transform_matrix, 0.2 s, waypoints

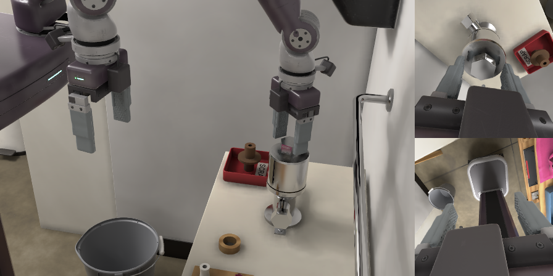R 287 13 318, 0 0 -100, 0 -100 0, 94. L 521 298 197, 0 0 -100, -78 63 0, 60. Camera 731 -605 758, -34 78 -52, 92 40 1
right matrix: 1.000 0.000 -0.002 0.287 0.000 -1.000 -0.003 0.013 -0.002 0.003 -1.000 0.318; gripper: 0.094
left matrix: -0.626 -0.780 0.002 0.521 -0.780 0.626 -0.002 0.298 0.000 -0.003 -1.000 0.197; gripper: 0.060

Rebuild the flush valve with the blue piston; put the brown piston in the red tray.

right matrix: 1.000 0.000 -0.001 0.287 0.000 -1.000 -0.002 0.013 -0.001 0.002 -1.000 0.318
left matrix: -0.599 -0.801 0.002 0.520 -0.801 0.599 -0.003 0.297 0.001 -0.003 -1.000 0.221
